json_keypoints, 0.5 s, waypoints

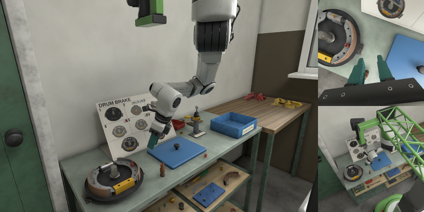R 505 143 925, 31 20 -93, 53 -85 -1, 32. Base. Camera -78 554 1313, 76 -59 -29, -62 -78 -3
{"arm": {"points": [468.2, 118.7, 1036.9, 491.3, 165.0, 925.5, 519.1, 120.5, 925.2]}, "base": [0.0, 0.0, 0.000]}

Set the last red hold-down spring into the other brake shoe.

{"arm": {"points": [447.6, 88.3, 1033.0, 492.6, 112.9, 921.4, 490.5, 60.5, 921.3]}}
